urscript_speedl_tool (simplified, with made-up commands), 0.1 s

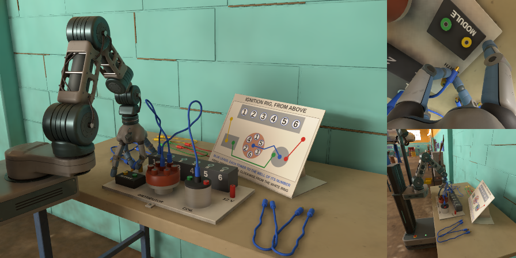R -226 493 1300, 3 100 2, -75 1 67, 9, tips 0 -14 156, 97 0 156, 0 14 156, -110 0 150. Base. Camera 529, -1 27 96, 100 2 0

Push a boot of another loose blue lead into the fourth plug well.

speedl(in_tool([0.009, 0.005, -0.014, 0.00, 0.00, 0.00]), a=5)
rq_move(255)
set_thumb([0.000, 0.000, 0.000])
set_index([0.000, 0.000, 0.000])
set_middle([0.000, 0.000, 0.000])
set_ring([0.000, 0.000, 0.000])
set_base([0.000, 0.000, 0.00])
